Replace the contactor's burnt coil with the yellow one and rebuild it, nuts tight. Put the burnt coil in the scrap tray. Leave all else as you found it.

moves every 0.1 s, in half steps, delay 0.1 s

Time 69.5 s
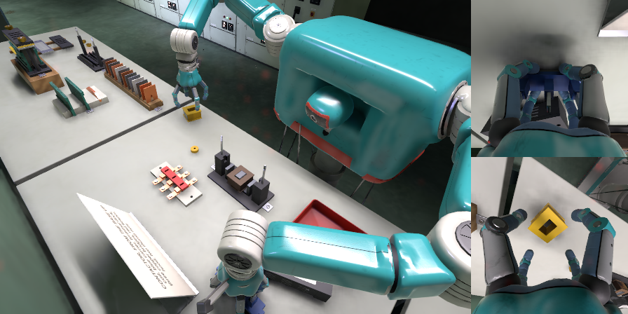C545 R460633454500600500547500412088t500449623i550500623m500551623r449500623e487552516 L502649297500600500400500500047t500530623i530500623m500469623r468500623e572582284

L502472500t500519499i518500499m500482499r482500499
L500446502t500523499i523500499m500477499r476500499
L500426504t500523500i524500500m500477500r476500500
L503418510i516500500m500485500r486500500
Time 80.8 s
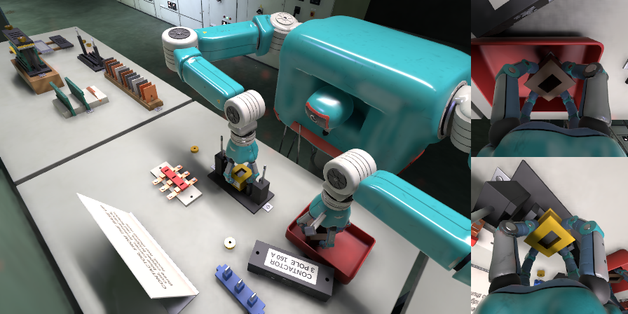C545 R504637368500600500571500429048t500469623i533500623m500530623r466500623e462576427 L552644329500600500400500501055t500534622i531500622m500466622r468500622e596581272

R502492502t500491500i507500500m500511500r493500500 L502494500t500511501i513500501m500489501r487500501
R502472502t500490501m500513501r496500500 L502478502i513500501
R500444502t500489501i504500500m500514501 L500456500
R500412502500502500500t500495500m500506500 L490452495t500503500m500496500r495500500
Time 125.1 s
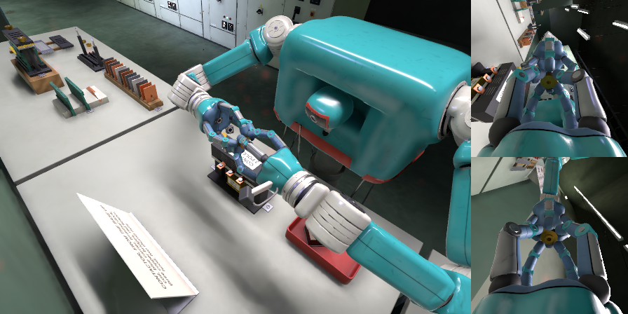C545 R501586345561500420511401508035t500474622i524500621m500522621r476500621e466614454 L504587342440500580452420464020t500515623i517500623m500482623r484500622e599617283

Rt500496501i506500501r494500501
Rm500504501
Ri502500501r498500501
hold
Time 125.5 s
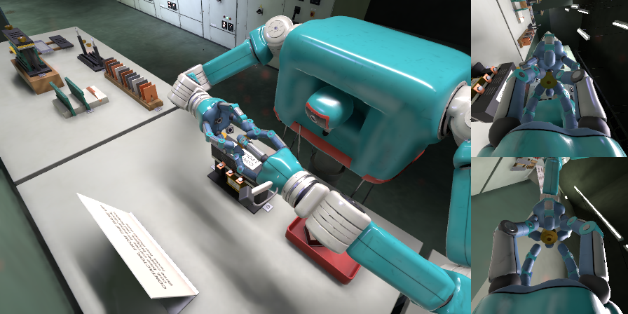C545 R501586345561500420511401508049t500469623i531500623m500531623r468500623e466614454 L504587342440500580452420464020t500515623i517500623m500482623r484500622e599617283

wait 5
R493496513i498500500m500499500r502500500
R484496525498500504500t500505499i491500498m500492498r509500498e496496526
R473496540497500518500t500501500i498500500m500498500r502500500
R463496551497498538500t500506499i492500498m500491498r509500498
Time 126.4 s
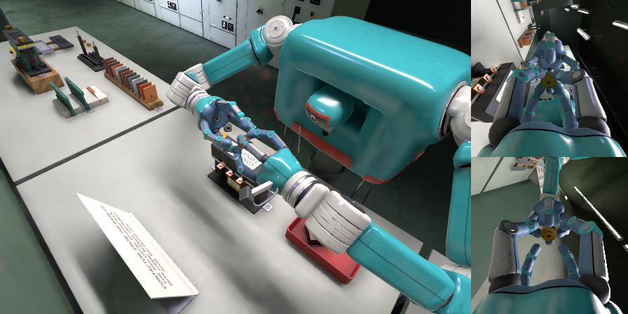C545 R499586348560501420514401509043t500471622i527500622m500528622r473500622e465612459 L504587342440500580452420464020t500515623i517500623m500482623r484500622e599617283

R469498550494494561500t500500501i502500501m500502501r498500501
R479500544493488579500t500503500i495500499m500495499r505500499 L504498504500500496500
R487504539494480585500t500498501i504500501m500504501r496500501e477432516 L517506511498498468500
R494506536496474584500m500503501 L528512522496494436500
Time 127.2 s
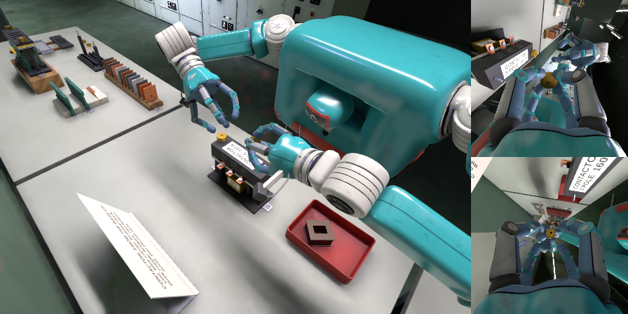C545 R491590366548560436588466535043t500471623i528500623m500528623r472500623e458589463 L510591348445541572418460459020t500515623i517500623m500482623r484500622e599584272

R500508530505446570500 L523508520488458419500
R500508530509442566500 L521508521485452421500
R502508530512438561500 L521510521481446425500
R502510530516434557500e499452460 L519512521477442431500
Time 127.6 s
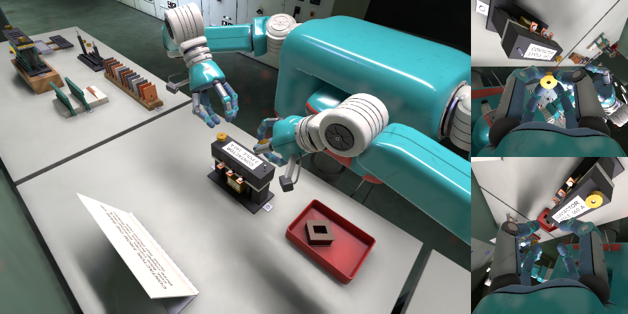C545 R491593372533584457573506568043t500471623i529500623m500528623r472500623e456579457 L515595351461577551424504435020t500515623i517500623m500482623r484500622e587561276

R502512530520430553500 L515518521474438438500
R500514532523428549500 L509526519470434442500
R500526526527428542500 L501534514465430450500
R501536516529430536500 L495540512463434456500
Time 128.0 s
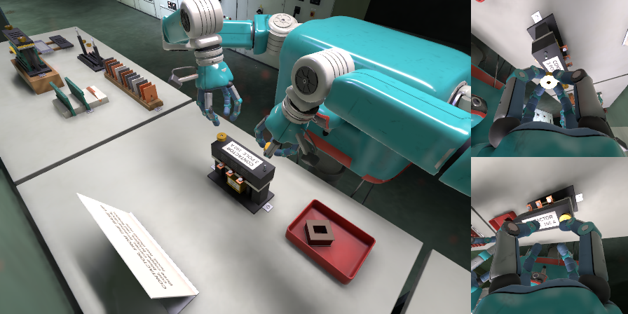C545 R490596380513598484525513596043t500471623i529500623m500528623r472500623e457572447 L519601354485597519467513406020t500515623i517500623m500482623r484500622e571547290

R503540508522450523500e507450479 L495540510474454472500
R502534504513472511500 L497534508487476487500
R502518502 L500518506
L500504504498498500500
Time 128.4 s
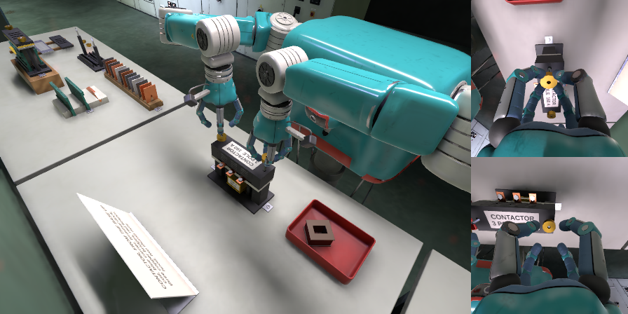C545 R490605381500600500492500600043t500471623i529500623m500528623r472500623e458567444 L518609356500600500497500400020t500515623i517500623m500482623r484500622e562546299

hold
R502498502
R504498502500498500500t500504500i497500500m500496500r504500500 L502498502500498500500
R502502502500492500500t500505500i496500500 L502498500500484500500
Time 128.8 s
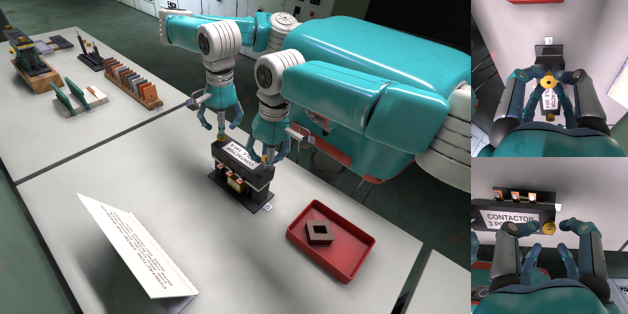C545 R490605381500600500492500600043t500472623i529500623m500528623r472500623e458567444 L518610356500600500498500400020t500515623i517500623m500482623r484500622e562546300

R502506502500486500500i496500500m500496500r504500500 L502498500500468500500
R504508504500482500500t500503499i496500499m500496499r504500499 L502496500500460502500
R504508504498482500500t500501500i498500500m500499500r501500500 L502496500500458502500t500487493i481499490m501519491r518499491
R502508502498482500500 L502500500502472500500
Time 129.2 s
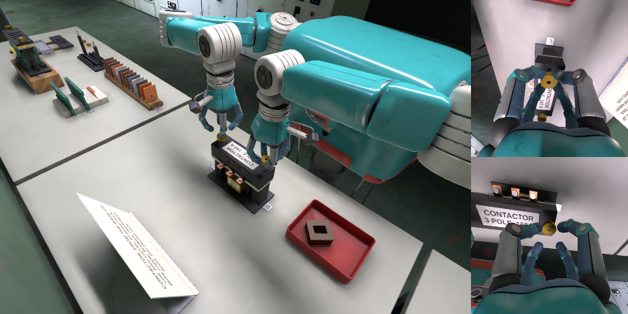C545 R491607382500600500481500598033t500477623i524500622m500523623r476500623e458569444 L518610355500600499521500402020t500515623i517500623m500482623r484500622e563544300

R502508500500482500500 L502504500
R502510500500488500500 L500508500500498500500
R502510502 L500508502i481499490m501519490r518499490
R502510502 L502508502
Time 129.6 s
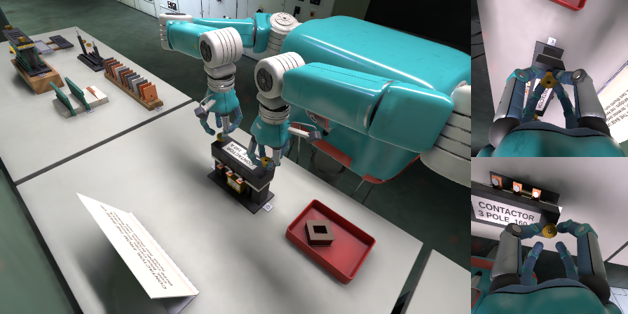C545 R491610381500600500471500596034t500477623i524500623m500524623r476500623e457570444 L518611355500600500530500404020t500515623i517500623m500482623r484500623e562545300

R502508502 L502506502
R502508500 L502506500i481499490m501519490r518499490
R500508502 L502508502i481499490m501519490r518499490
R500510502 L502508502i481499490m501519490r518499490
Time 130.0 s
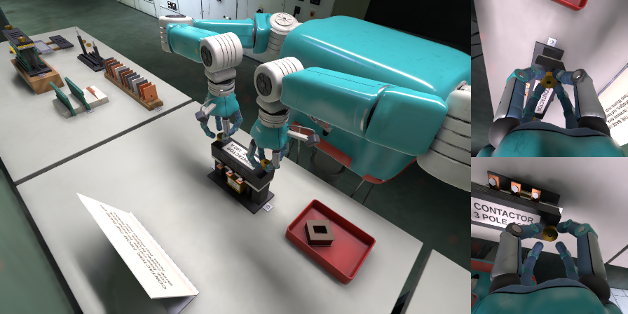C545 R491612381500600500471500596034t500477623i524500623m500524623r476500623e457572445 L518613355500600500529500404020t500515623i517500623m500482623r484500623e562546299

R502510502 L500506502i481499490m501519490r518499490
L500504500i481499490m501519490r518499490
R502500500 L502500500i481499490m501519491r518499491
Li481499490m501519491r517499491
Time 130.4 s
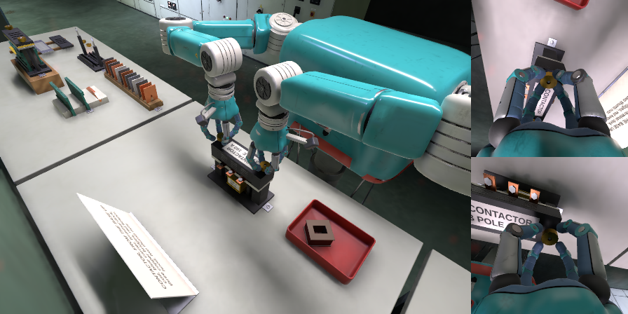C545 R491614382500600500471500596034t500477623i524500623m500524623r476500623e457573445 L518615355500600500529500404020t500515623i517500623m500482623r484500622e562547299

Li481499490m501519491r518499491
Rt500502500i499500500m500499500r501500500 Li481499490m501519491r518499491
Rt500505500i491500500m500490500r509500500 Li481499490m501519490r518499491
Rt500505500i490500500r510500500 Li481498490m501519491r518498491
Rt500505500i495500500m500495500r505500500 Li481498490m501519491r518498491
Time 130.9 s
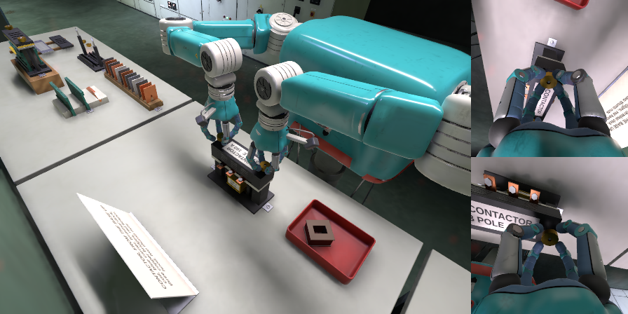C545 R491614382500600500471500596027t500480623i520500623m500520623r480500623e457573445 L518615355500600500529500404020t500515623i517500623m500482623r484500623e562547299

Rt500505500i500500499m500500499r505500500 Li481498490m501519491r518498491
Rt500502500i497500499m500497499r503500499 Li481498490m501519491r518498491
Rt500505497i489500495m500488495r510500495 Li481498490m501519490r518498491
Rt500510494i481500491m500480491r517500491 Li481498490m501519490r518498491
Rt500511494i481500490m500480490r518500490 Li481498490m501519490r518498491
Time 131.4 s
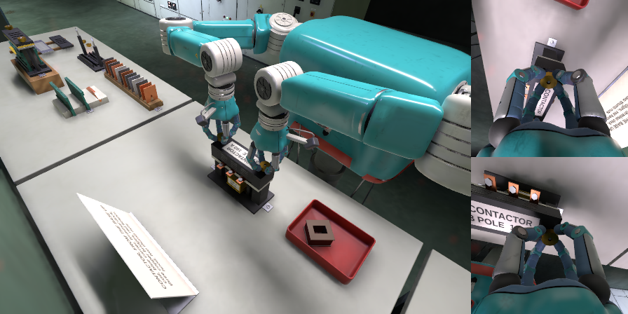C545 R491614382500600500471500596021t500483623i518500623m500518623r483500623e457573445 L518615355500600500529500404020t500515623i517500623m500482623r484500623e562547299

Li481498490m501519491r518498491
Li481498490m501519491r518498491
Ri481500491r518500491 Li481498490m501519491r518498491
Rt500511494i481500490m500480489r519500490 Li481498490m501519490r518498490
L502500500500502500500i481498490m501519490r518498490
Rt500512494i480500489m500479489 L502500502500534500500i481498490m501519490r518498491
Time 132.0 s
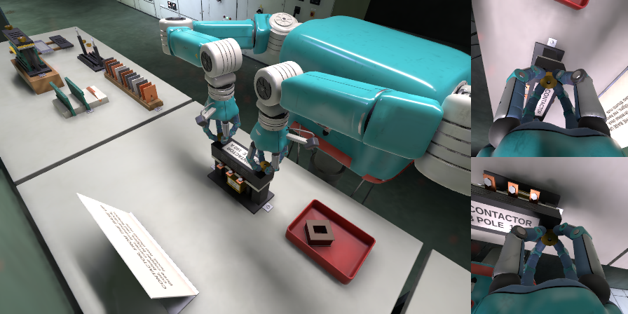C545 R491614382500600500471500596020t500484622i517500623m500517623r484500623e457573445 L518615355499600500529500404020t500515623i517500623m500482623r484500623e562547299

Rr520500489 L500500504500582500500i481498490m501519490r518498491
R502496502500534500500 L502500504498612498500i481498490m501519491r518498491
R502496500500582502500 L502500504498620498500i481498490m501519491r518498491
R500496500500610502500 L502500504500622498500i481498490m501519491r518498491
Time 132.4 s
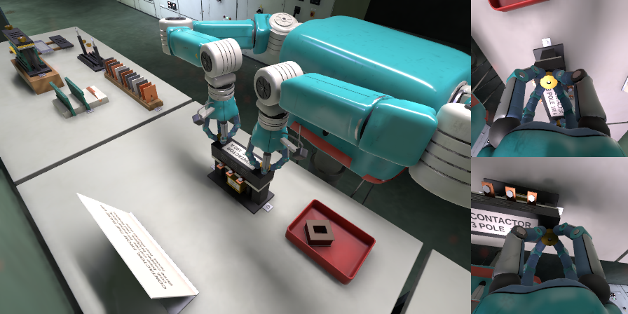C545 R491614382500600500499500600020t500484622i517500623m500517623r484500623e457573445 L517615355500600499460499409020t500515623i517500623m500482623r484500623e561551299

R502496500500618502500 L502500502500622498500i481498490m501519491r518498491
R502496502500620502500e498486504 L504500502500622500500i481498490m501519490r518498490
R502496502500622502500 L504500502500622500500i481498490m501519490r518498490
R502496502500622502500 L504500502500622498500i481498490m501519490r518498490
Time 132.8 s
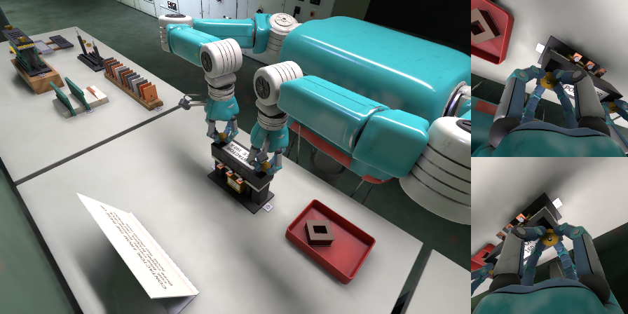C545 R491614382500600500577500564020t500484623i517500623m500517623r484500623e457570445 L517615356499600500404499473020t500515623i517500623m500482623r484500623e561555297

R502496502498620502500 L504500502498622498500i481498490m501519491r518498491
R502496502498620502500 L504500500500622500500i481498490m501519491r518498491
R502496500500620500500 L504500500500622500500i481498490m501519491r518498491
R502496500500622500500 L504500500498622498500i481498490m501519490r518498490
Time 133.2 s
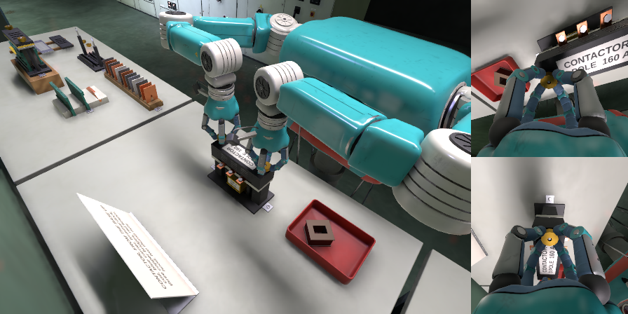C545 R490614382500600500598500482020t500484623i517500623m500517623r484500623e457569445 L517615356499600501418499558020t500515623i517500623m500482623r484500623e560559297

R502496500500620502500 L504500500498622498500i481498490m501519490r518498490
R502496500500620502500e502482500 L502500498500620500500i481498490m501519490r518498490
R502496500500620502500 L502500498500620500500i481498490m501519490r518498490
R502496500500620502500 L502500498498622500500i481498490m501519490r518498490
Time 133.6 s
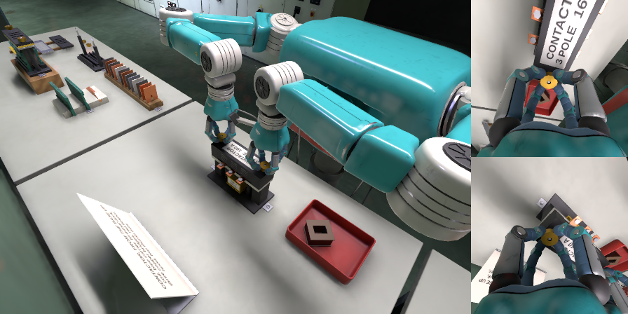C545 R490614382500600500547500412020t500484623i517500623m500517623r484500623e458566446 L518615356500600500493500600020t500515623i517500623m500482623r484500623e560562297

R502496500500620502500 L502500498498622500500i481498490m501519491r518498491e498508500
R502496500500620502500 L500500498500620498500i481498490m501519490r518498490
R502496500500620502500 L500500498500620498500i481498490m501519490r518498490
R502496500498620500500 L500500500500620500500i481498490m501519490r518498490
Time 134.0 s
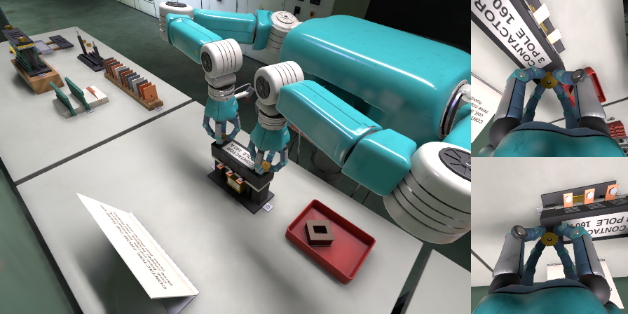C545 R491614382500600501462500407020t500484623i517500623m500517623r484500623e458564446 L518615356500600500573500569020t500515623i517500623m500482623r484500623e559564297

R502496500498622500500 L500500500500622500500i481498490m501519490r518498490
R502496500500620502500 L500500500500620500500i481498490m501519490r518498490
R502496500500620502500 L500500500500622500500i481498490m501519490r518498490
R502496500500620502500 L500500500500622500500i481498490m501519490r518498490
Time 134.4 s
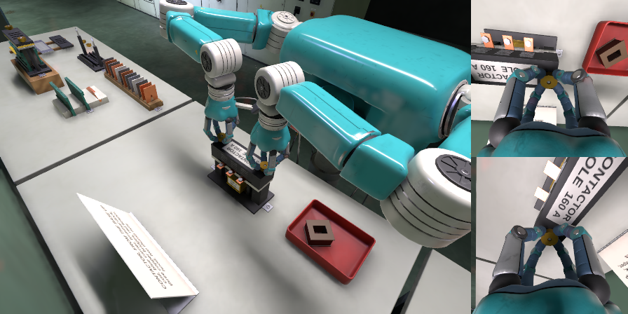C545 R491615382500600500404500471020t500484623i517500623m500517623r484500623e458562446 L518615356500600500599500487020t500515623i517500623m500482623r484500623e559566296

R502496500500620500500e502480504 L500500502500620498500i481498490m501519491r518498491
R502496500500622502500 L500500502500586500500i481498490m501519491r518498491
R500496500500618502500 L500498502500538500500i481498490m501519491r518498491
R500496500500584502500 Li481498490m501519490r518498490
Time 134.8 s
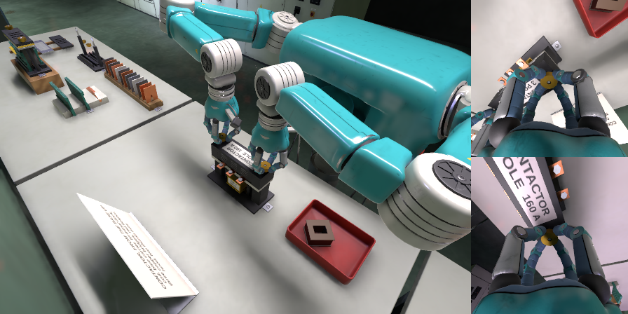C545 R491615382500600501417500555020t500484623i517500623m500517623r484500623e459559446 L518615355500600500574500433020t500515623i517500623m500482623r484500623e559568296

R500496502498538500500 Li481498490m501519490r518498490
Li481498490m501519490r518498490
R500496500500502500500i480501490r520501489 Li481498490m501519490r518498490
Li481498490m501519490r518498490
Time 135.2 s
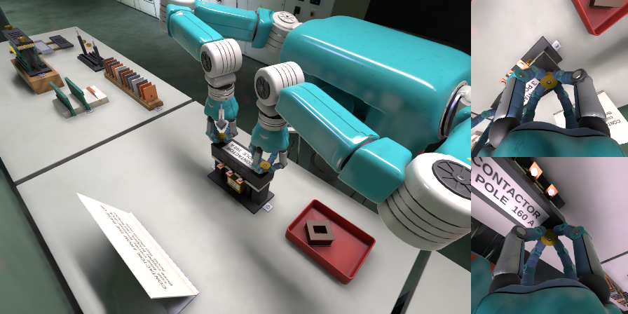C545 R491615382500600500427500569020t500484623i517500623m500517623r484500623e459558446 L518615355500600500574500433020t500515623i517500623m500482623r484500623e559568296

Rt500511494i482501491m501481490r518501490 Lt500488493i483498491m501517491r516498491
R500496500500498500500t500505497i492501496m500491496r509501496 Lt500494498i492499497m501508497r508499497
R500496500500494500500t500499500i501500500m500501500r499500500 Lt500501500i501500500m500499500r499500500
R500496500500490500500t500498500i502500500m500502500r499500500 L500500502500498500500t500502500i502500500m500498500r498500500
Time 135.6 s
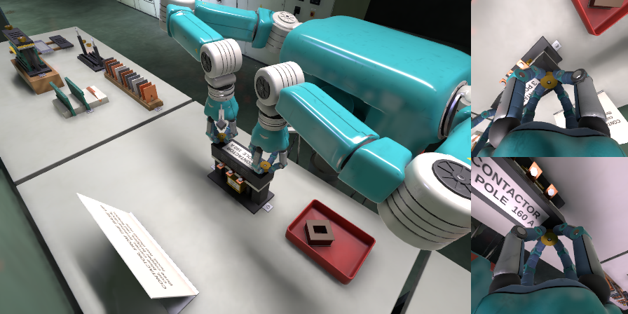C545 R491614381500600500426500568022t500483623i517500623m500518624r483500623e459558446 L518615355500600500574500433022t500516623i518500623m500482623r483500623e559568296

R500496502500482500500t500497500i503500500m500503500r498500500 L500500502500496500500t500503500i503500500m500497500r497500500
R500496502500450500500t500496500i504500500m500503500r497500500 L500500502500490500500t500503500i503500500m500496500r497500500
R502498502500412498500r497500499 L500498502500482500500i503500500m500497500r497500500
R502498502500390498500m500502500 L502496502500452500500t500502500i501500500
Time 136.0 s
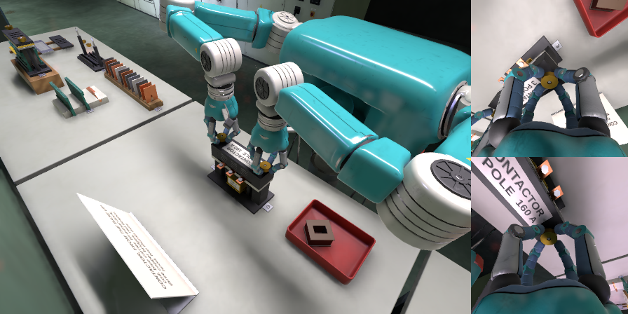C545 R490614382500600500407500537029t500479623i521500623m500521624r479500623e458560446 L517615356500600500579500439029t500520623i521500623m500478623r480500623e559568297

R502498500500384498500m500502500 L502496502500412502500t500502500i501500500
R502498502500382500500r499500500 L502498500500390502500r499500500
R502498502500382500500m500501499 L502498500500384500500i501500500r499500500
R502498502500382498500t500499500e500508498 L502496502500382500500t500501500
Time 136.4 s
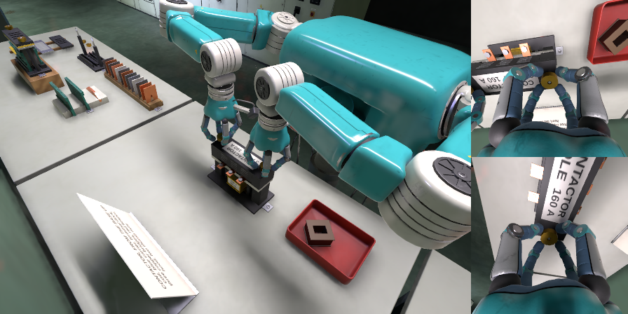C545 R490614382500600500412500453031t500478623i522500623m500523624r478500623e458563446 L518615356500600500600500507031t500522623i522500623m500477623r478500623e559566296

R502498500500382498500 L502496502500382502500
R500496500500382498500 L502498500500382502500
R502496502500380500500 L502498500500382500500e502486500
R502498502500382500500 L500496502500382500500
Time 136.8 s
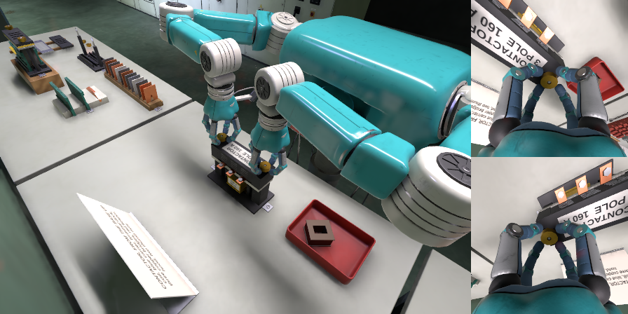C545 R490614381500600500480500402032t500477623i522500623m500523623r478500623e458565446 L518615356500600500559500581032t500523623i522500623m500477623r478500623e559564297

R502498502502382500500 L500496502500382502500
R500498500502382498500 L502498500500384502500
R502496500500382498500 L502498500500382502500
R502498502500382498500e500502500 L502498502500382500500
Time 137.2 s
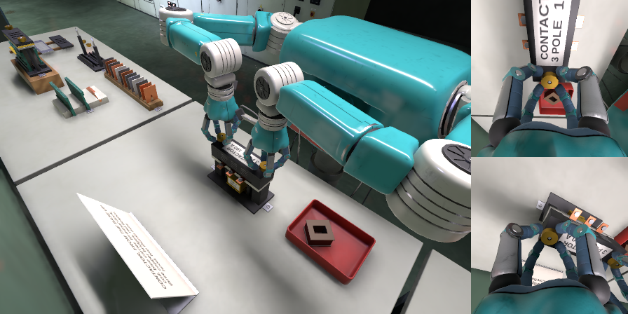C545 R490614381500600500562500421032t500477623i522500623m500523623r478500623e457568445 L518615356500600500476500597032t500523623i522500623m500477623r478500623e560561297

R502498502500382498500 L502498502500382500500
R502496500500382500500 L502496500500382502500
R502498500500382500500 L502496502500382502500
R502498502500382498500 L502498502500384500500
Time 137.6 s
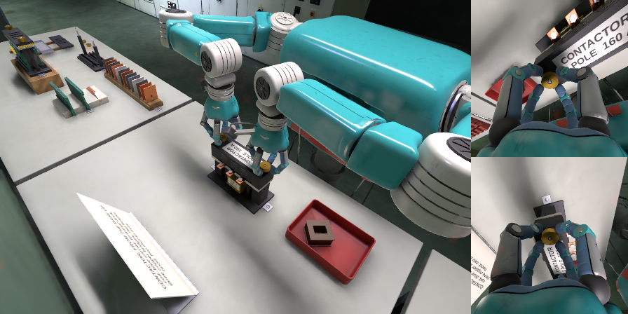C545 R491614381500600500600500497032t500477623i522500623m500523623r478500623e457569445 L518615356500600500410500544032t500523623i522500623m500477623r478500623e560559297

R500498502500382498500 L500498502500384500500
R500496502500382498500 L500496502500382502500e502480504
R502496500500382498500 L502498500500382502500
R502498502500380500500 L502498500500382500500
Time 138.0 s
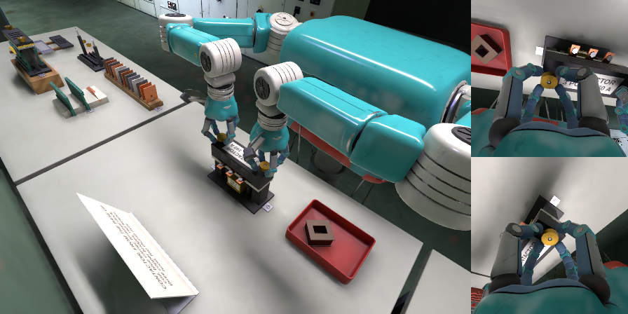C545 R490614381500600500567499575032t500477623i522500623m500523623r478500623e457571445 L518615356499600500408500460032t500523623i522500623m500477623r478500623e560555297

R502498502500380500500 L502496500500382500500
R502498502500382498500e500504500 L500496502500382502500
R502498500500384498500 L502498502500382502500
R502496500500416498500 L502498502500382500500
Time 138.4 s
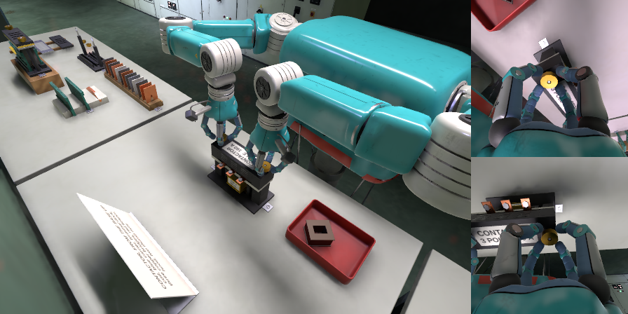C545 R490614382500600500486500599032t500477623i522500623m500523623r478500623e457572444 L518615356499600500471500404032t500523623i522500623m500477623r478500623e561552298

R502496502500464500500 L502496502500384500500
R500498502500492500500 L500498502500416500500
L502498502500464500500
L502498500500492500500
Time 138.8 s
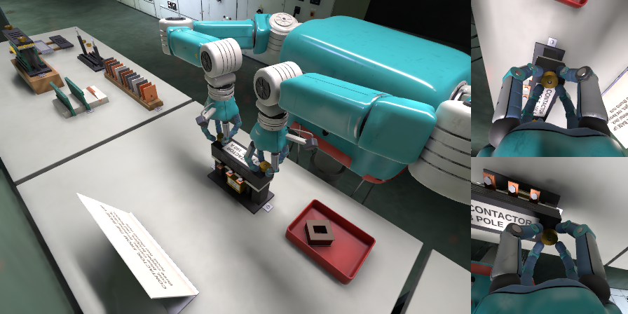C545 R490614382500600500470500595032t500477623i522500623m500523623r478500623e457573444 L518615356500600500530500404032t500523623i522500623m500477623r478500623e561549299

hold
Rt500501500i498500499m500499500r501500500 Lt500498500i499500500m500502500r501500500
Rt500509500i494500499m500491500r504500500 L502496502500508500500t500495500i495500500m500505500r505500500
Rt500504500i495500500 L502496502500520500500t500495500
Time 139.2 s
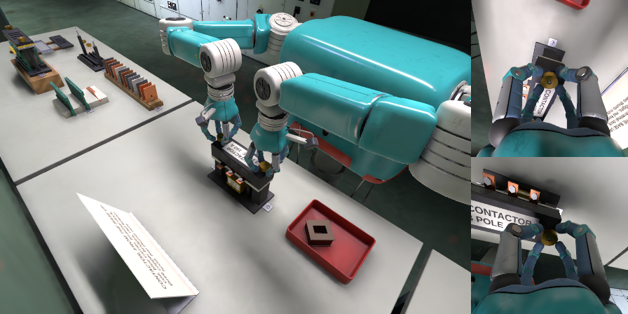C545 R490614382500600500470500595029t500479623i520500623m500521623r479500623e457573444 L518615356500600500528500404029t500521623i521500623m500479623r479500623e561549299

R502496502500508500500t500505500i496500500m500495500r504500500 L500498502500552500500t500495500i495500500m500505500r505500500
R502496502500520500500t500502500i499500500r502500500 L500498502500590500500t500495500i495500500m500505500r505500500
R502498500500552502500t500508497i491500496m500490495r509500496 L502498502500612500500t500498499i498500499m500502499r501500499
R502498500500590502500t500512494i484500492m500483491r516500492 L502498500500618500500t500493497i490500496m500509496r509500496
